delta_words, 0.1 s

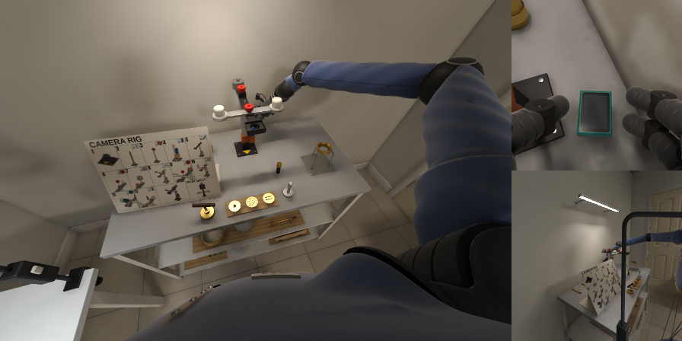R -28 571 787, -65 76 10, 16 0 99, 56, tips 0 -40 176, 15 39 178, -15 39 178. Base. Camera 661, 0 78 62, 100 0 0

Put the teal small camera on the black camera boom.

R down 4 tipaway 0 close 1t500500500i500500500m500500500 B500500500
